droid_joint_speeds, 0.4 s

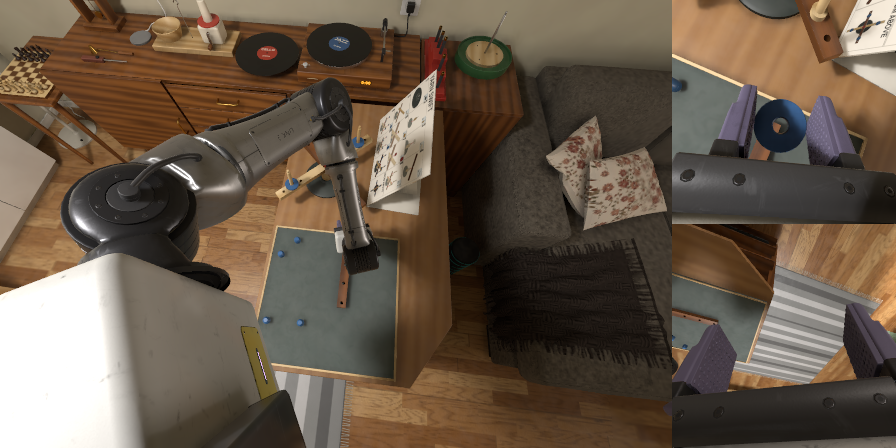R joints 89 46 -81 98 90 -98 52, 545 -251 513, 0 0 -100, 0 -100 0, 94. L joints 67 36 -129 113 39 -102 -5, 337 305 175, 19 71 -68, 96 -27 0, 45. Torso joints 543. Base. Head 66 68. Camera 183 52 907, 16 35 -92, 91 -41 0

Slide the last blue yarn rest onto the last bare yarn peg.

[0.01, 0.00, 0.00, 0.00, 0.01, -0.01, 0.00, 0.00, 0.32, 0.51, 0.02, 0.03, -0.16, 0.25, -0.58, 0.63, -0.005, 0.000, 0.000, 0.000, 0.00, 0.00]
